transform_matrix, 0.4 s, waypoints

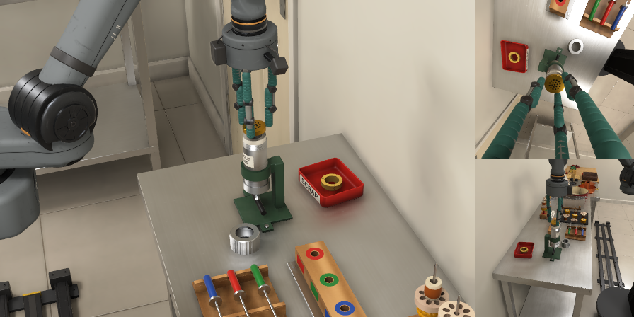R 573 129 218, 0 0 -100, -49 -87 0, 44. Camera 230 -1125 1031, 20 80 -57, 96 -27 -5
matrix: 0.874 -0.485 0.002 0.573 -0.485 -0.874 0.000 0.129 0.002 -0.001 -1.000 0.218; gripper: 0.044

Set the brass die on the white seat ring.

matrix: 0.874 -0.485 0.002 0.574 -0.485 -0.874 0.000 0.128 0.002 -0.001 -1.000 0.212; gripper: 0.035
